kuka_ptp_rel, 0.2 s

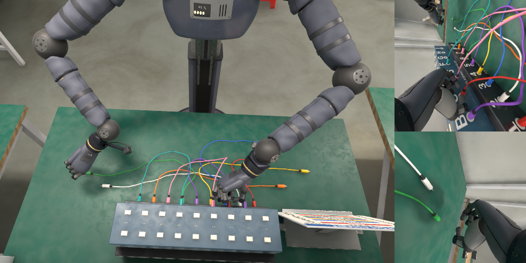R joints 36 56 -81 91 1 -79 66, 456 -474 874, -18 -67 -72, 97 -25 0, 9, tips 18 30 106, 18 64 107, 6 43 74, -10 40 66, -21 39 60. L joints 58 36 -91 86 46 -20 -38, 598 78 935, 67 4 -74, 3 100 8, 9, tips 19 -30 106, 18 -64 107, 6 -45 66, -10 -42 58, -22 -40 53. Torso joints 868. Base. Camera 791 -37 1760, -49 1 -87, -2 100 2

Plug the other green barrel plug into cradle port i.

R: GRIP(9.3)
L: PTP_REL {A1 -1.94, A2 3.45, A3 3.09, A4 6.42, A5 -4.23, A6 -3.69, A7 3.25}
L: GRIP(10.5)
L: SET_thumb({thumb_x -1.1, thumb_y 0.2, thumb_z 0.0})
L: SET_index({index_x -1.0, index_y -0.8, index_z 1.0})
L: SET_middle({middle_x 0.0, middle_y 0.3, middle_z 3.1})
L: SET_ring({ring_x 0.0, ring_y 0.4, ring_z 1.7})
L: SET_little({little_x -0.1, little_y 0.1, little_z 2.2})
